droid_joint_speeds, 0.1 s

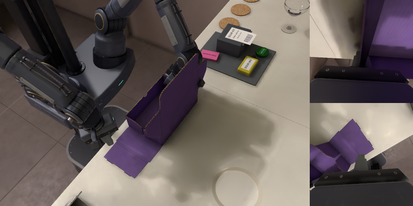R joints -13 11 -18 118 -12 46 37, 388 -236 96, 8 13 -99, -57 -81 -16, 0. L joints -14 45 -4 95 -12 71 19, 399 126 26, -43 1 -90, -4 -100 1, 9. Torso joints 494. Base. Camera 862 -509 940, -40 46 -79, 82 56 -10

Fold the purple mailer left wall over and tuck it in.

[0.73, -0.10, 0.03, 0.17, 0.94, -0.39, -1.49, 1.00, 0.00, 0.00, 0.00, 0.00, 0.00, 0.00, 0.00, 1.00, 0.000, 0.000, 0.000, 0.00]
